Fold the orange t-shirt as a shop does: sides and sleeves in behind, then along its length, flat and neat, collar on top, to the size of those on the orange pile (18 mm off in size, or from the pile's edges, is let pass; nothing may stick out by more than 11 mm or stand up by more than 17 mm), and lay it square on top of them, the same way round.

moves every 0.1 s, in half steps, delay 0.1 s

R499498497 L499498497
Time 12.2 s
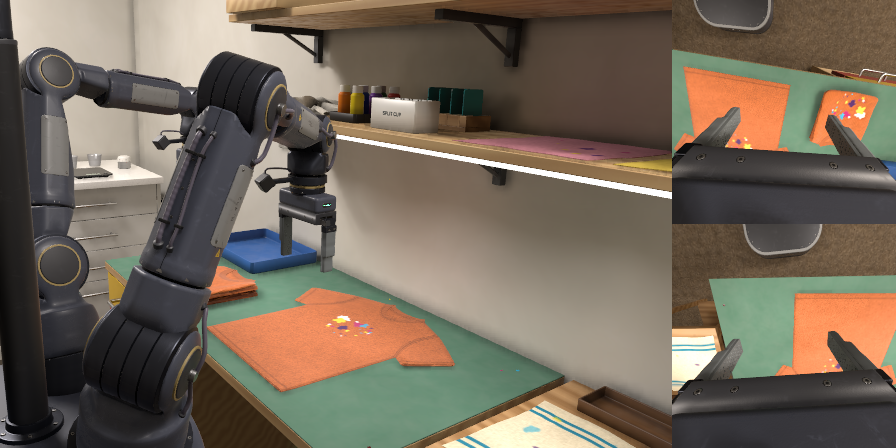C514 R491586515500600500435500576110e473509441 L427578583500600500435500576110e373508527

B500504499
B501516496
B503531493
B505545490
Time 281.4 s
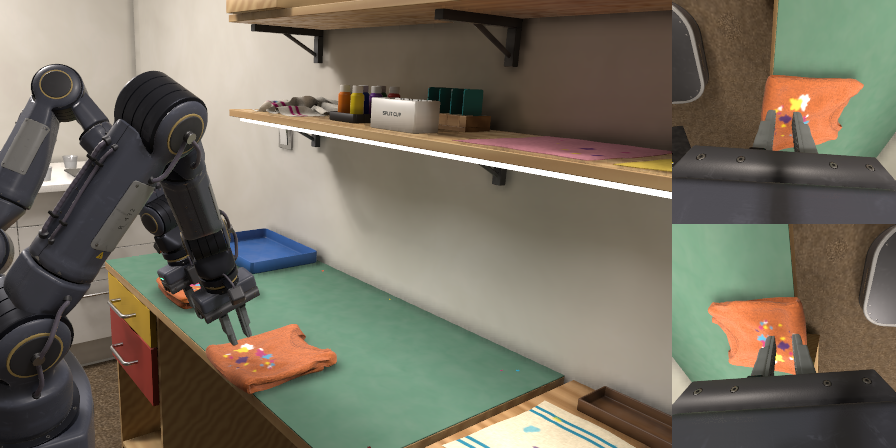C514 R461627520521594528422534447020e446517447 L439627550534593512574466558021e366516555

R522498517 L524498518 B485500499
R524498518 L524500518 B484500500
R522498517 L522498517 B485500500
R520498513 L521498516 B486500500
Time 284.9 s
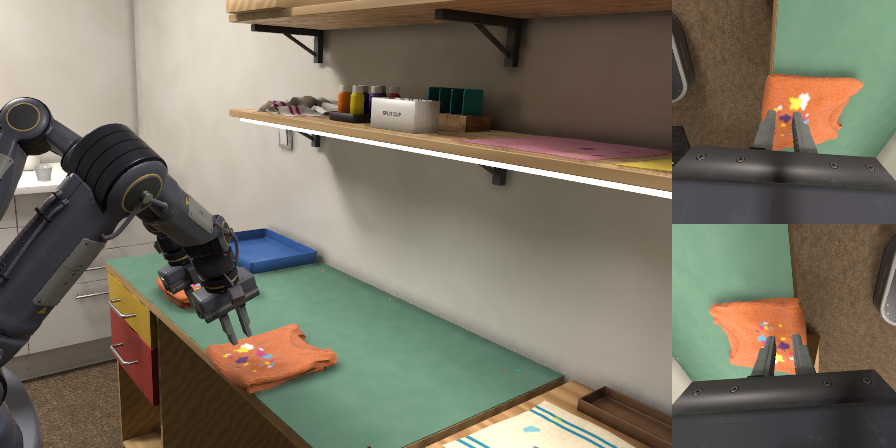C514 R461626519521593528422534448020e435533435 L439627549534593512574466558021e352532549

Re492530489 Le486530497
Re491532488 Le487532495
Re492534489 Le487534495
Re491534491 Le487534495
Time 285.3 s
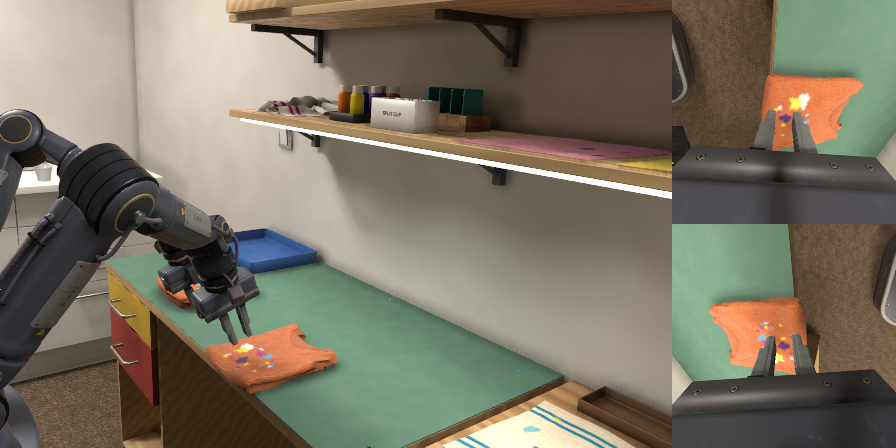C514 R461626519521593528422534448020e433539433 L439627549534593512574466558021e349538548

Re491534491 Le489534496
R498498499e493534492 Le490534494
Re493536492 Le490536494
Re492536493 Le491536495
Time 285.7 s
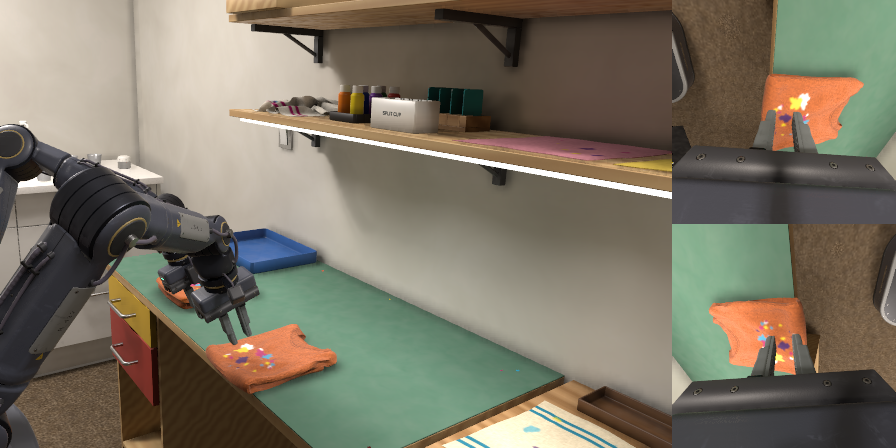C514 R461626519521593528422534448020e431548430 L439626549534593512574466558021e345547547

Re491536495 Le491536495
Re491536495 Le491538495
Re493538496 Le493538496
Re495538497 Le496538495
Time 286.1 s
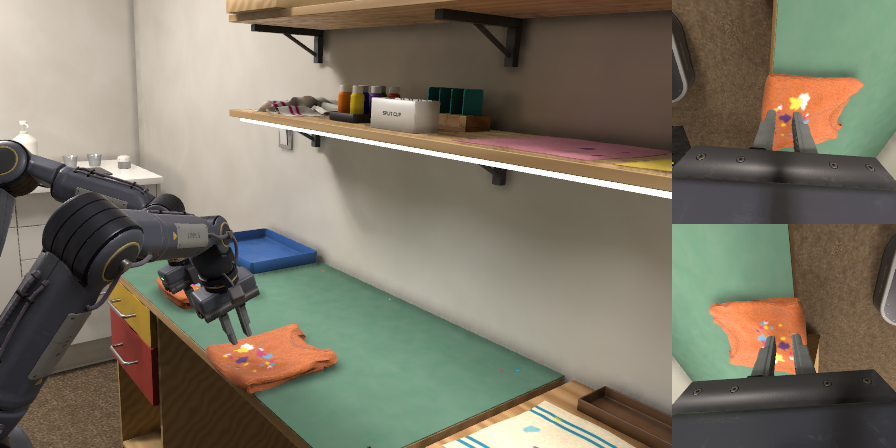C514 R461626519521593528422534448020e429556428 L439626549534593512574466558021e343555546

Re495538497 Le496538495
Re495540497 Le496540495
Re494540499 Le497540496
Re496540500 Le498540495
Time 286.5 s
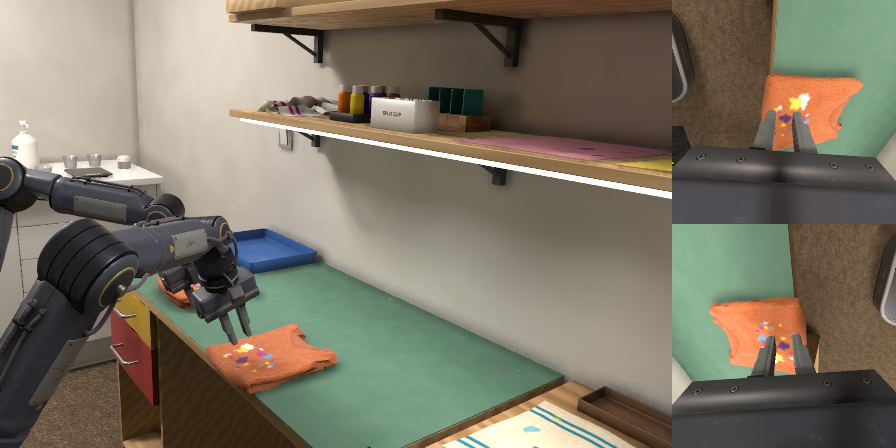C514 R461626519521593528422534448020e427564427 L439626549534593512574466558021e341563544

Re496540500 Le500540496
Re496540503 Le500540496
Re496540503 Le502540497
Re498540503 Le502540497
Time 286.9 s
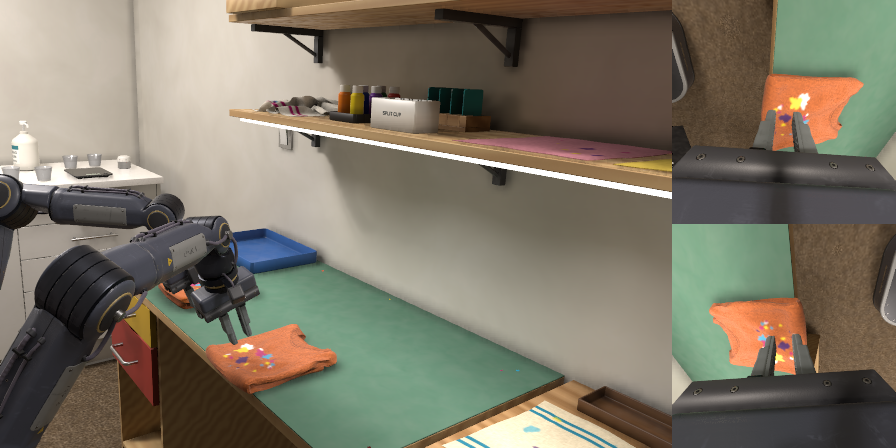C514 R461626519521594528422534448020e426572427 L439627549534593512574466558021e341572543

Re497542505 Le505542496
Re496542507 Le505542496
Re498542508 Le506542497
Re498542508 Le506542497
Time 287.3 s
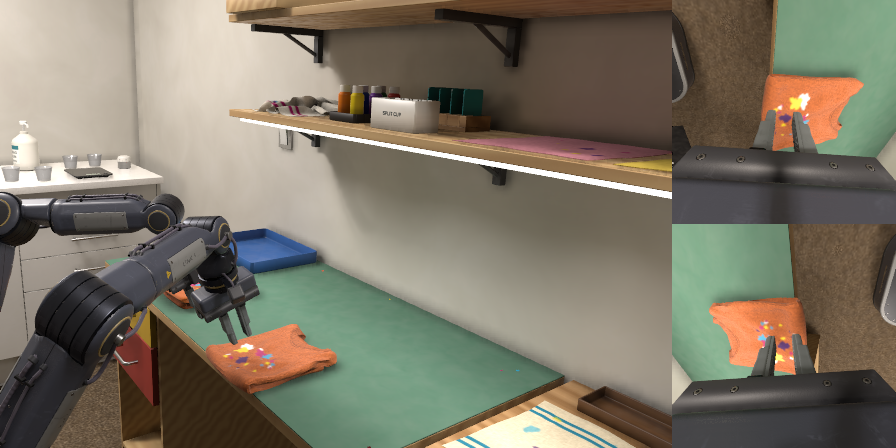C514 R461626519521593528422534448020e426579428 L439626549534593512574466558021e341578543

R498500499e500542509 Le509542496
Re499542511 Le509542496
Re499540511 Le511540497
Re499534511 Le511534497
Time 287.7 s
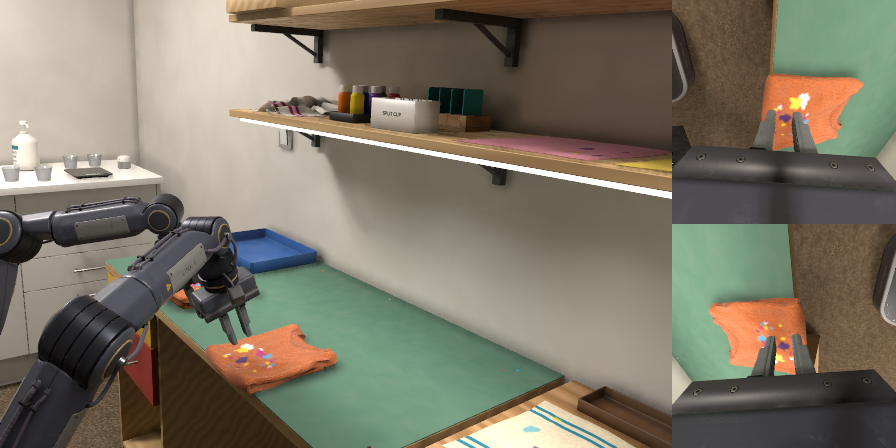C514 R461626519521593528422534448020e425588430 L439626549534593512574466558021e343587542

Re500530509 Le509530496
Re501526510 Le509526496
R498500499e501526510 Le508524498
Re500522509 L498500499e508522498
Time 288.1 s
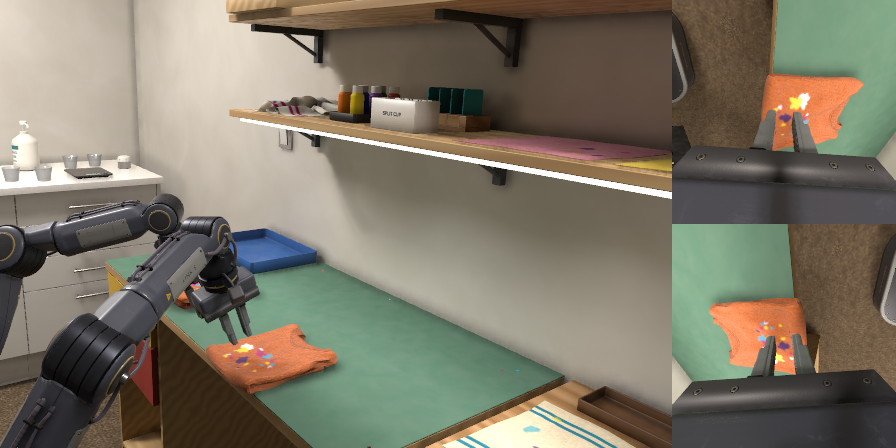C514 R461626519521594528422534448020e425594432 L439626549534593512574466558021e344594541

Re500520509 Le508520498
L498500499
Re501514507 Le507514499
R498500499
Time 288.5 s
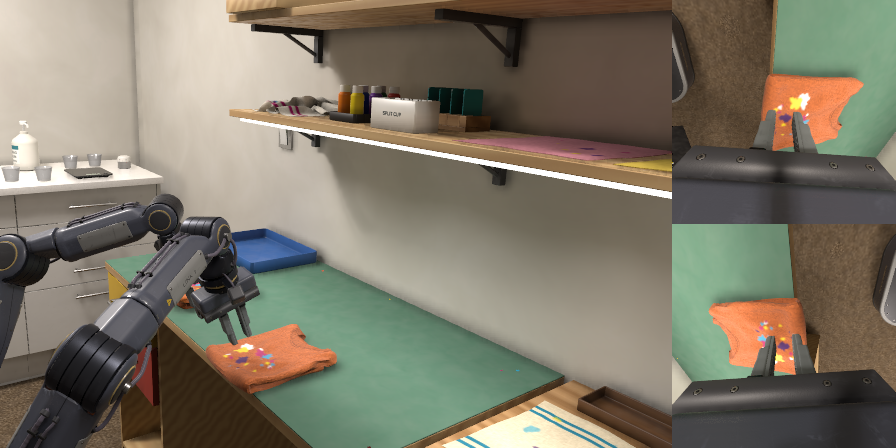C514 R461626519521594528422534448020e425598433 L439626549534593512574466558021e346598540

Re502512505 Le505514498
hold
hold
hold
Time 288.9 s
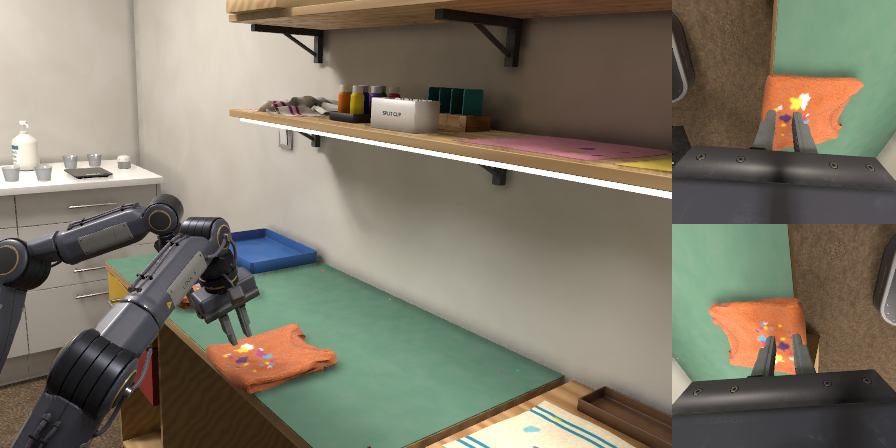C514 R461626519521594528422534448020e425600434 L439627549534593512574466558021e346600540

hold
R497500498501500498500 L497502498501500498500
R495502497505500496503 L495504497503500495503
R492504493507498492500 L490504494505502491500
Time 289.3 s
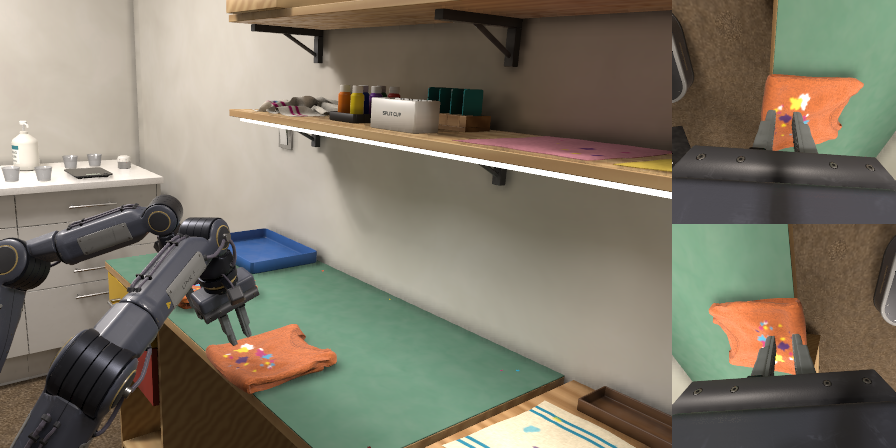C514 R460627519523593529422536448020e424600432 L439627549535593513573464558021e345599540

R489508491510498490505 L486506492508502486505
R485510489513496485500 L485510489510502483500
R484512488516496484503 L484512488511504481503
R484514488517496482500 L484514488512504479500
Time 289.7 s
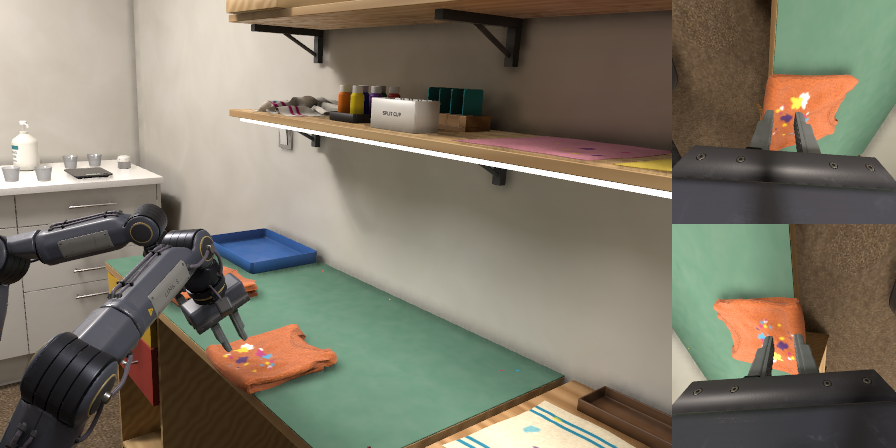C514 R458628518530588537427546449028e421597425 L437629547545588517570454554029e336597539

R484516488518496480504 L484514488513504477503
R485516489518496480500 L484516488513504477500
R486516492518496480503 L485514489513504477503
R488518493518496480500 L488516493513504477500
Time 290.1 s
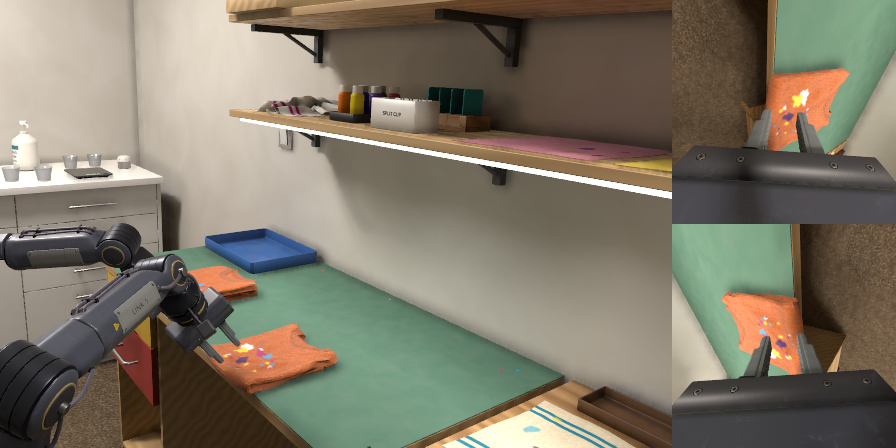C514 R455632516540577549436562455035e413595413 L434632545559577524563438547035e323595536

R491516492518496480503 L490516494514504478504
R491516495518496480500 L491518495514504478500
R493516496518496480503 L493516496513502477500
R495518497516496479500 L495516497513502477500
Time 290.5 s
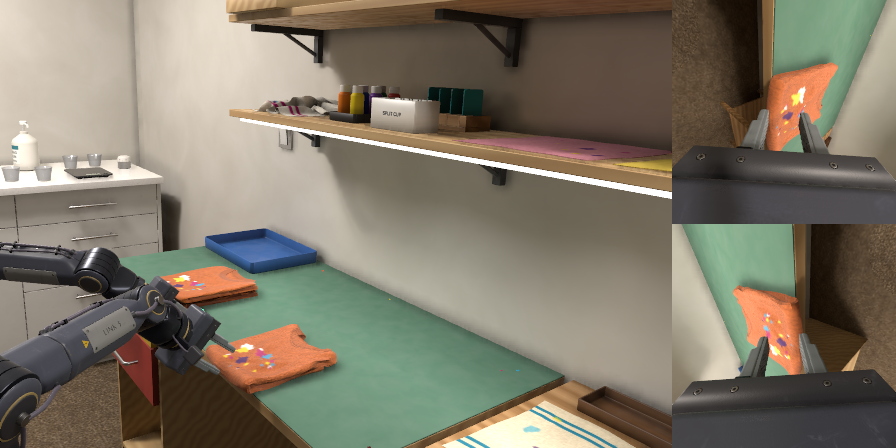C514 R453636515549563560448576462041e406594405 L432636544571564529552424538039e313594531

R498518499516498479500 L497518498514502478505
R497518501516498479500 L498518499515502477500
R497518501516498479504 L500520500517500478500
R498518499516500479500 L500518500516500479500
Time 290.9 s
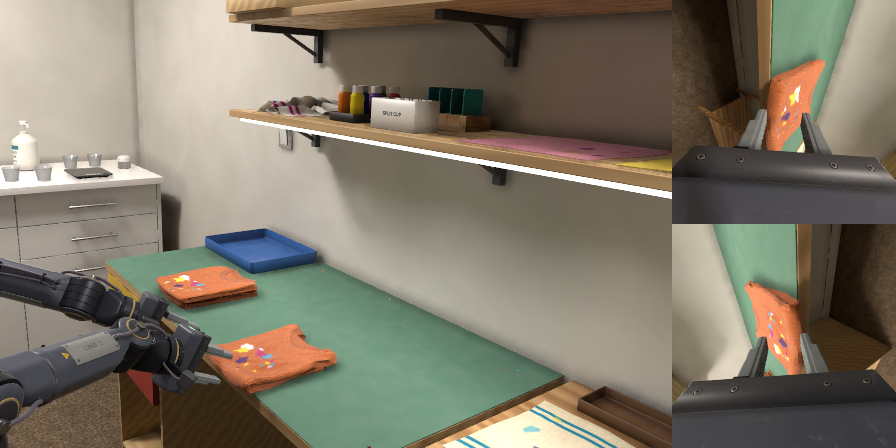C514 R453641515558545568463589473045e402594401 L431641544582545535537411527044e308594529

R500520500516500479500 L503518499516500479504
R500520504517500478500 L503520499517500478500
R502520505515500477505 L504520500515500477500
R502516505516500479500 L506516501514500478500
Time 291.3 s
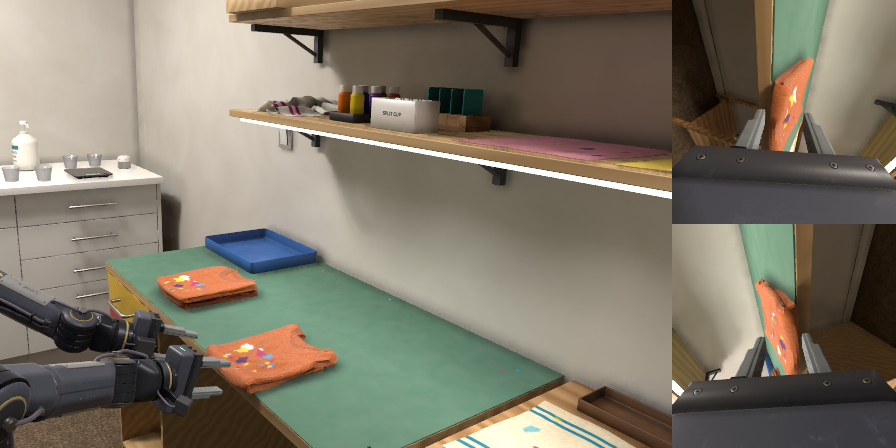C514 R453646515564528572477596483050e405594404 L432646544588528539523404517048e311594531

R503514506515500481500 L507514499514500478504
R504514505514500483500 L507514499513500482500
R502512505512500484500 L504512500511500485500
R500508504509500489500 L503506499509500489500
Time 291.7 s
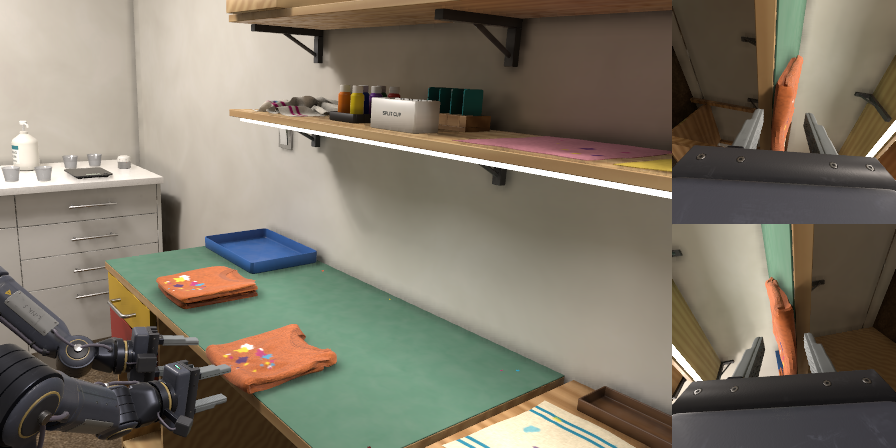C514 R454649517566512574490599493050e413595411 L434649545590512541510401508052e320595535

R499504502506500494500 L503502499506502494500
L501500498502502497500
L498500499501500498500
hold
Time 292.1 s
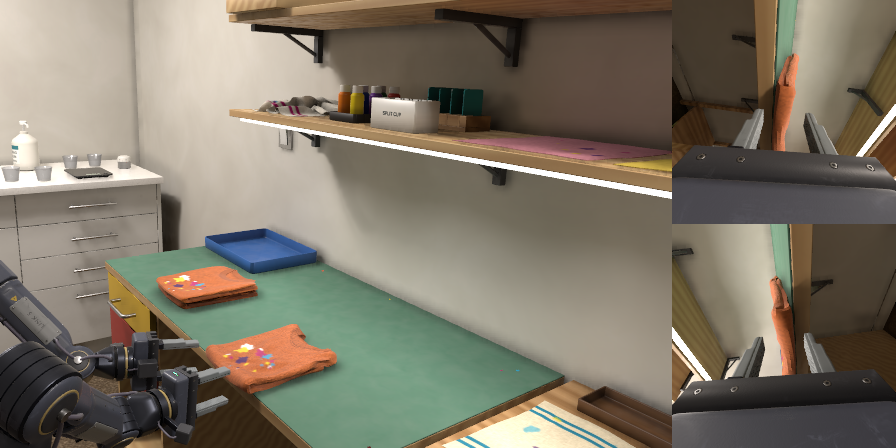C514 R454650517566509574493600495050e415595412 L434650545591508541507400505052e322595537

R500498500
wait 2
L500498500
R502498501 L503498502
R504498505 L505498503
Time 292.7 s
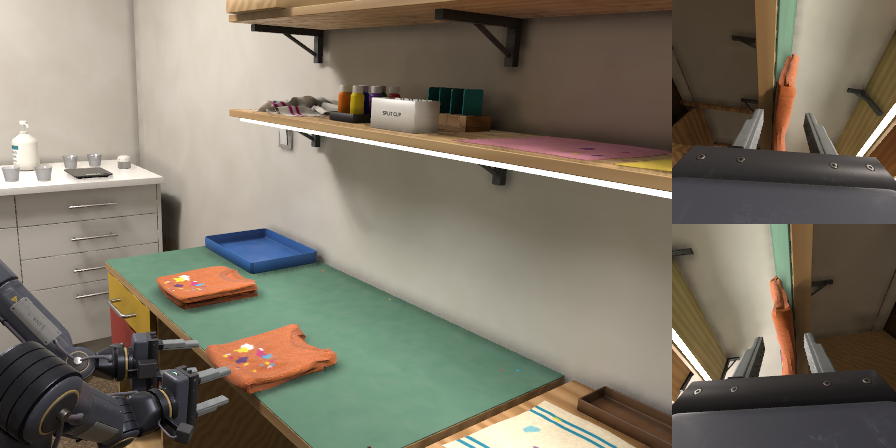C514 R454650517566509574493600495050e415595412 L434650545591508541507400505052e322595537

R508500507 L507500504
R508500507 L509498505
R508500507 L509498505
R505498507 L509498505
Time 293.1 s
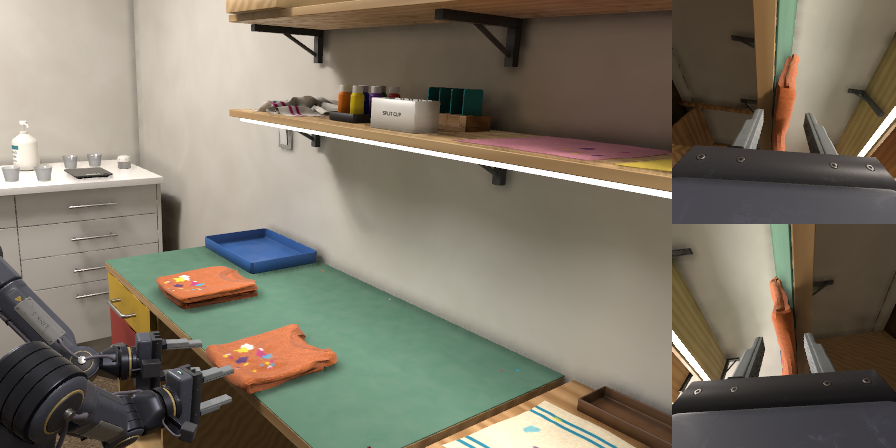C514 R456650519566509574492600495050e416596414 L436650546591508541507400505052e324595538

R506498506 L509500505
R508498507 L509498505
R508498507 L509498505
R505498507 L509498505
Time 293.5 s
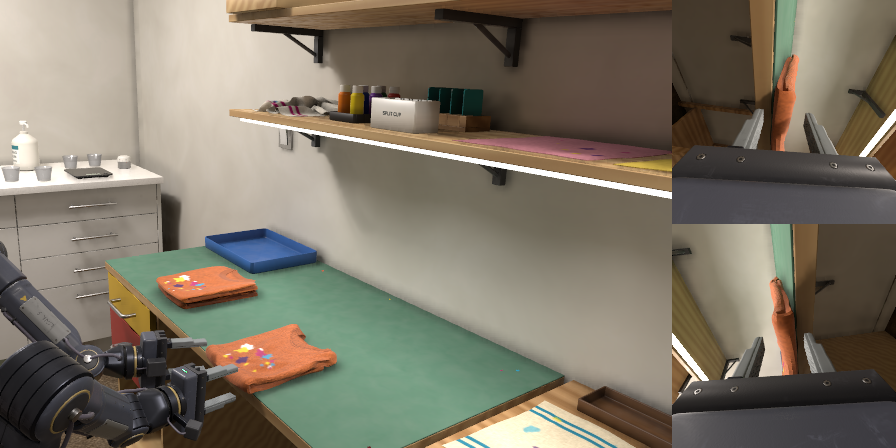C514 R458650520566509574493600495050e417596415 L438650547591508541507400505052e326596539

R505498507 L509498505
R508498507 L509498505
R508500507 L509500505
R508500507499500497500 L509500505
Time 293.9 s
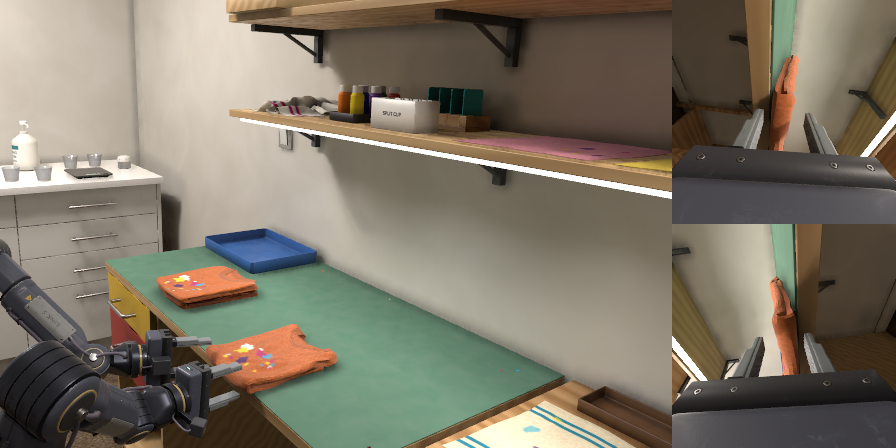C514 R460650522566509574493600495050e419597417 L440650548591508541507400505052e328596540

R508498507 L509498505
R506498506 L507496504
R504498505 L506498501
R501498503
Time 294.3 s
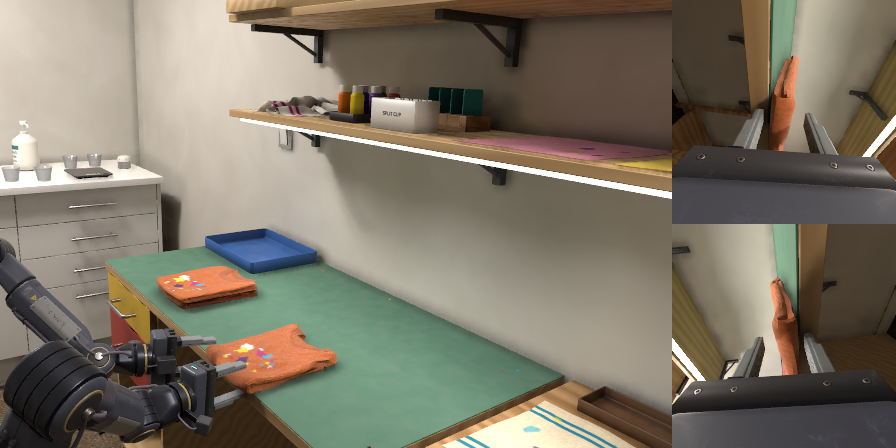C514 R461650523567508574494600495050e420597418 L442650549591508541507400505052e329597541

L500498500
hold
L498498499
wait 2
R498496499 L498496499500500500497
R498492499 L498494499
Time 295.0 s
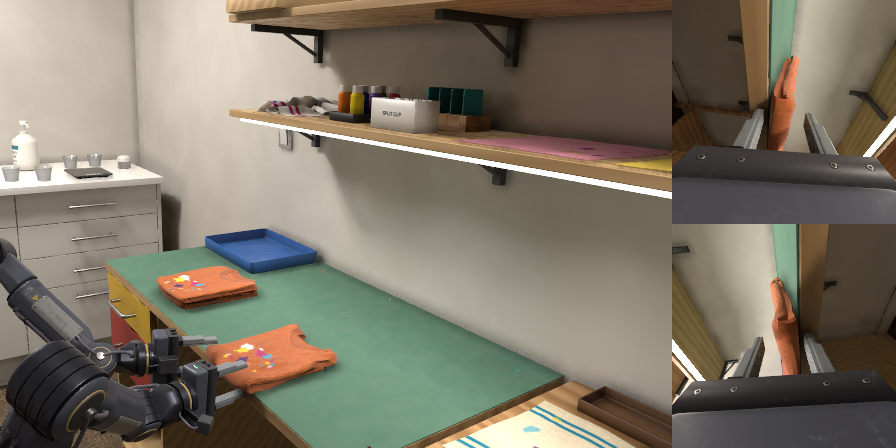C514 R461650524566508574494600495050e421597418 L443650550591508541507400505052e329597541

R498490499500498500496 L499490497500500500495
R500490500 L499488497
R500488500500500500493 L498488499500498500497
R498488499 L498490499
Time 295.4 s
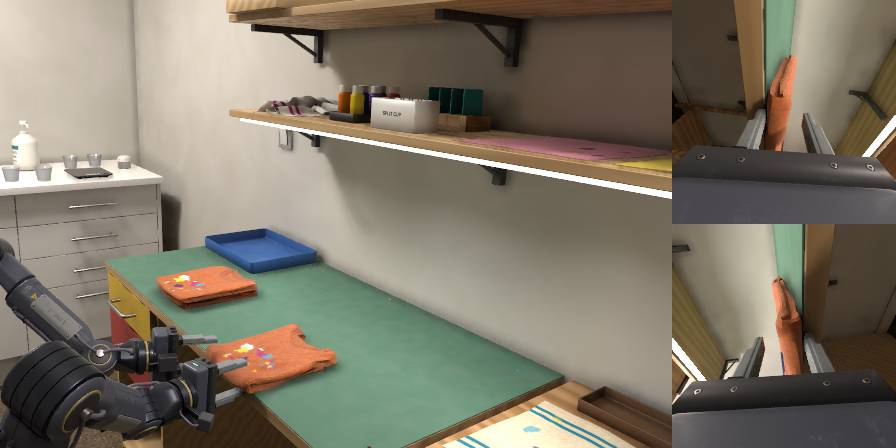C514 R462648524566508575494600495043e419597417 L443648549591509541507400505044e328596540

R498490499 L498490499500500500500
R498492499502500501500 L498490499
R498494499502500501497 L498492499500500500496
R500494500 L501496498
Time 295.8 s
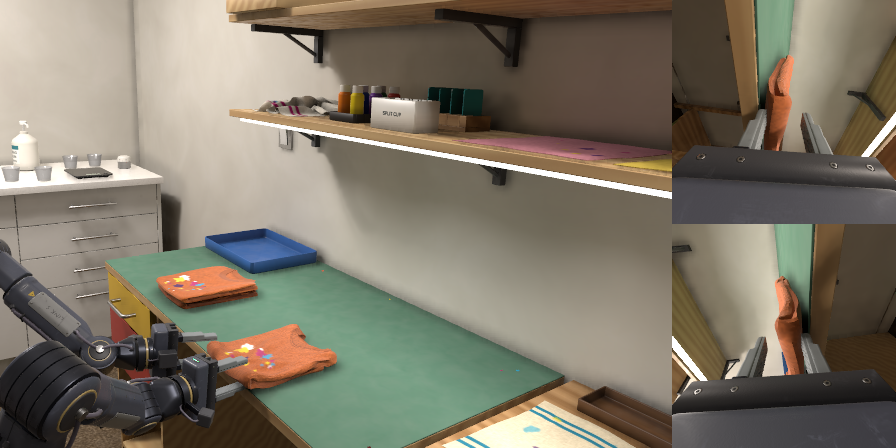C514 R461646524566508575493600495040e418597416 L443646549591509541507400505040e327596539

hold
R500498500 L503498499
R502498501 L503498502
R505498503 L505498503
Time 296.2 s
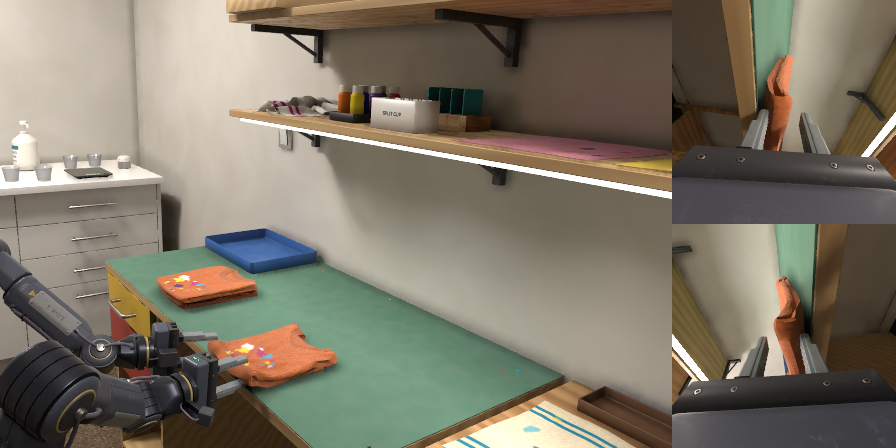C514 R462646524566508575493600495040e418597416 L443646549591509541507400505040e327596539

R508498507 L506498506
R508498507 L508498507
R508498507 L508498507
R504498505 L505498503
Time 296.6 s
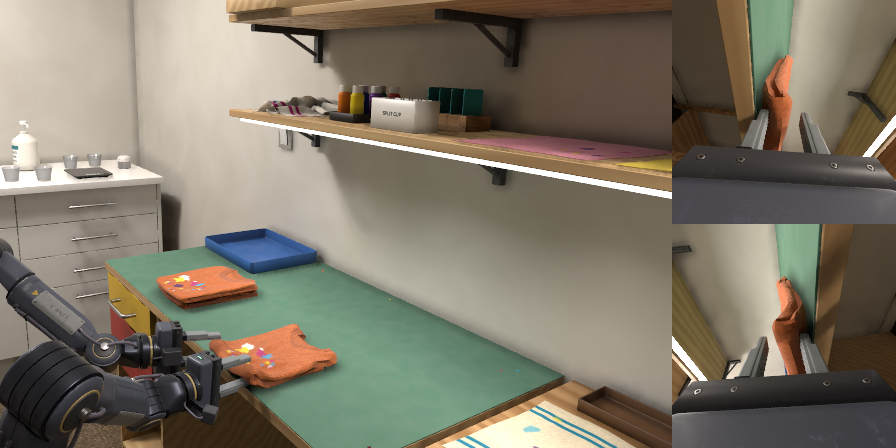C514 R464646526566508575493600495040e420597417 L445646551591509541507400505040e329597540

R503498504 L503498502
R502498501
hold
hold
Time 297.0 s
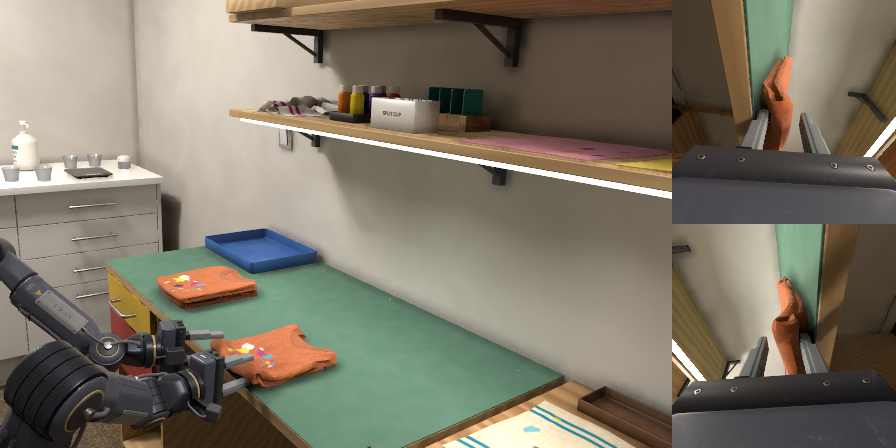C514 R464646526566508575493600495040e420597418 L446646551591509541507400505040e329597540

hold
R498498499500500500495 L498498499500500500494
hold
hold
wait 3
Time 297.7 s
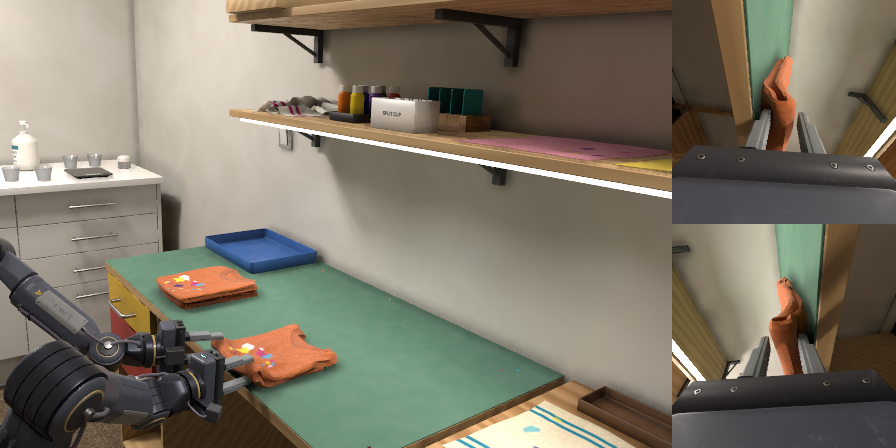C514 R464646526566508575493600495035e420597418 L446646551591509541507400505034e329597540

R498498499500500500495 L500498500500500500494
hold
R498498499500500500497
hold
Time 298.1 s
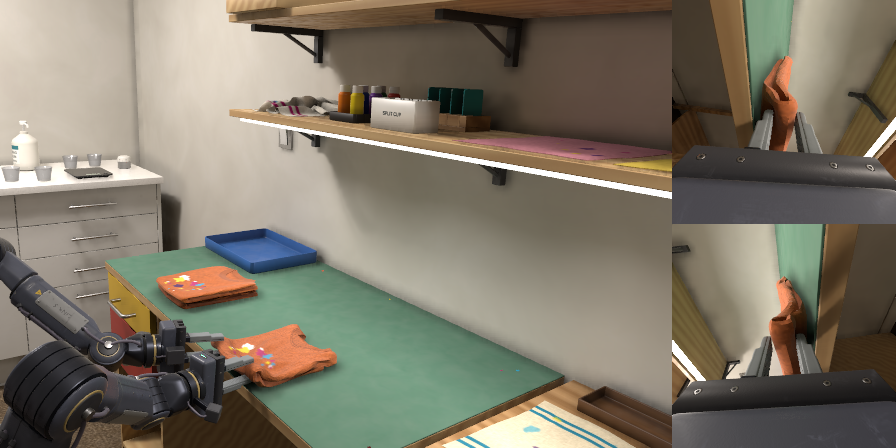C514 R464646526566509575493600495030e420597417 L446646551591509541507400505028e329597540

hold
R498498499500500500495 L499500497500500500495
hold
L498498499501500498497
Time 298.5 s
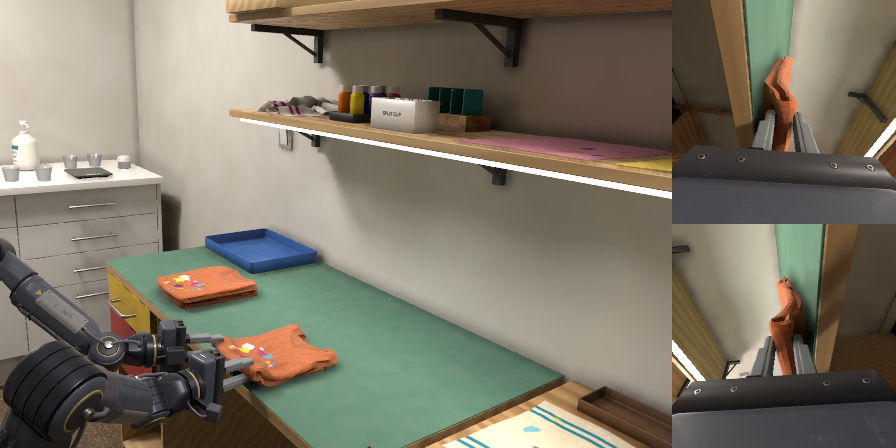C514 R464646526566509575493600495022e420597417 L446646551591509541508400506023e329597540

hold
L498498499500500500500
hold
hold
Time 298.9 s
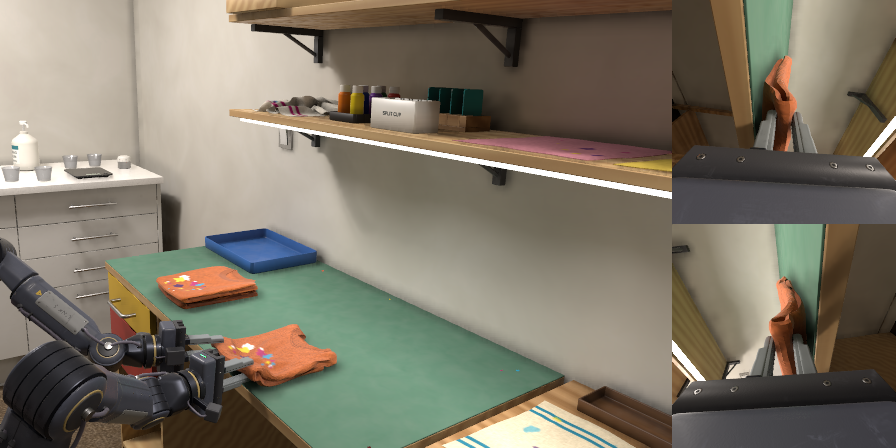C514 R464646526566509575493600495022e420597417 L446646551591509541507400505020e329597540

hold
L498498499500500500503
hold
hold
L498500499500500500497
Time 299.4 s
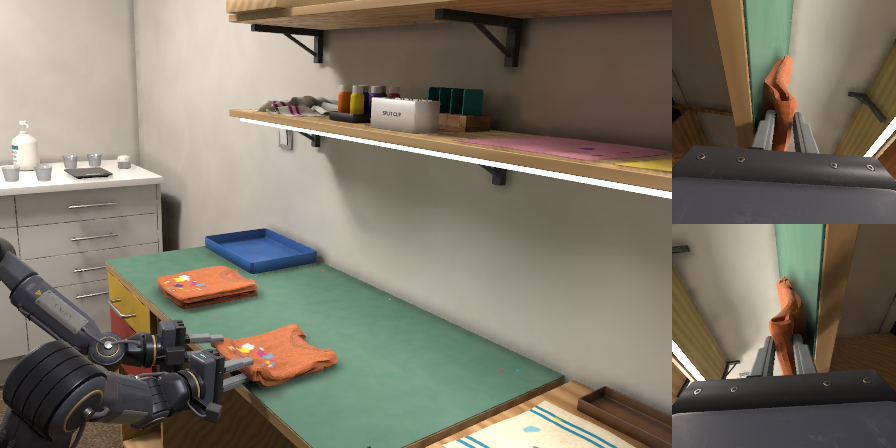C514 R464646526566509575493600495022e420597417 L446646551591509541507400505023e329597540

hold
hold
L500498500500500500490
hold
L498498499500500500510
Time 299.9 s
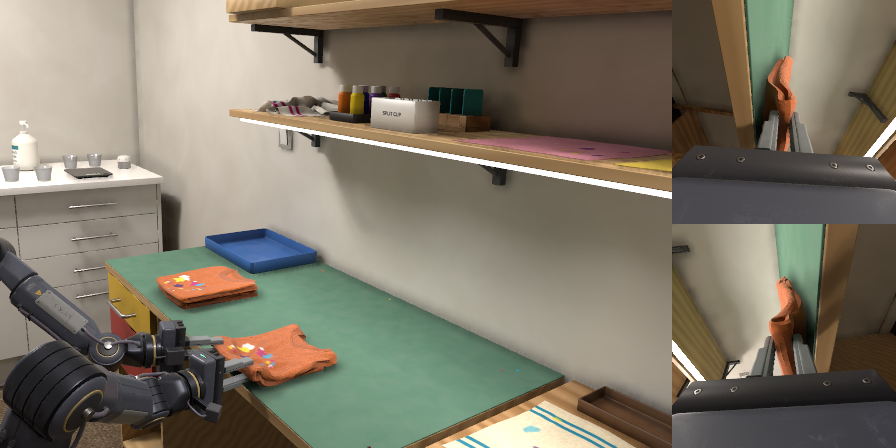C514 R464646526566509575493600495022e420597417 L446646551591509541507400506012e329597540

hold
hold
hold
hold
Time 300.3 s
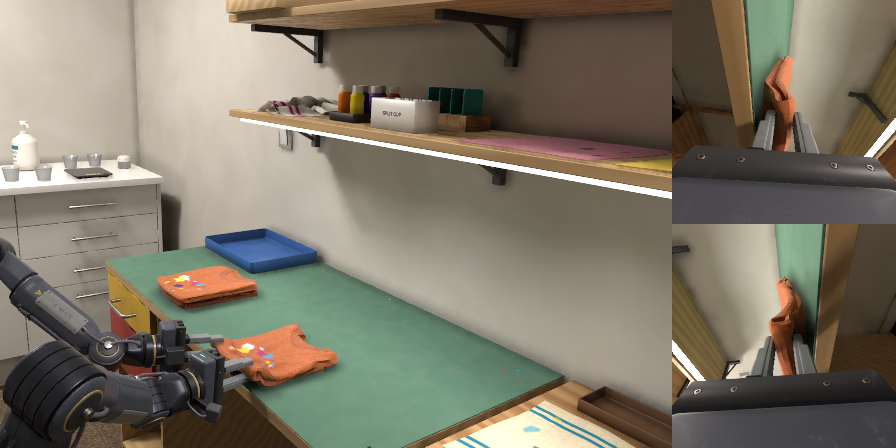C514 R464646526566509575493600495022e420597417 L446646551591509541508400506022e329597540

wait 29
R500500500500500500495 L498498499501500498495
hold
L500500500500500500500
hold
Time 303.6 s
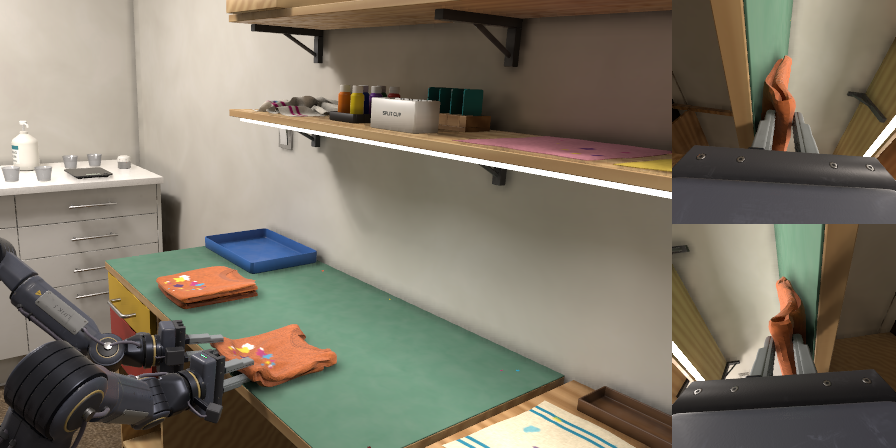C514 R464646527566509575492600495022e420597418 L446646551591508541507400505022e329597540

R498498499500500500504 L498498499
L498498499500500500497
hold
hold
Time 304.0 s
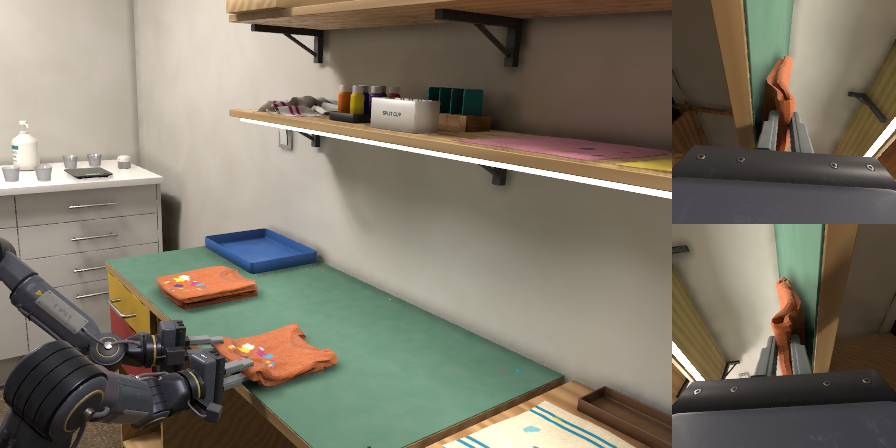C514 R464646527566509575492600495016e420597418 L446646551591509541507400505015e329597540

R499498497500500500495 L498498499500500500496
hold
R498498499500500500497 L498498499500500500497
hold
